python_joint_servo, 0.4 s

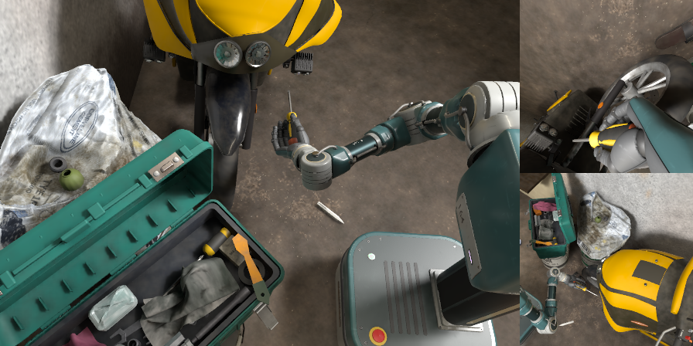R joints -2 36 -24 119 -31 -106 -79, 391 -379 527, 25 -96 12, 22 -7 -97, 17, tips 16 29 124, 21 64 125, 4 58 124, -12 58 122, -28 60 110. Torso joints 354. Camera 434 270 1361, 3 -50 -86, -100 -7 0
arm.servo_j([-0.032, 0.626, -0.425, 2.082, -0.533, -1.856, -1.373])
arm.gripper.move(0.017)
arm.move_thumb(0.016, 0.029, 0.124)
arm.move_index(0.021, 0.064, 0.125)
arm.move_middle(0.004, 0.058, 0.124)
arm.move_ring(-0.012, 0.058, 0.122)
arm.move_little(-0.028, 0.060, 0.110)
torso.move(0.354)

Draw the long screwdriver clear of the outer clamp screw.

finish()
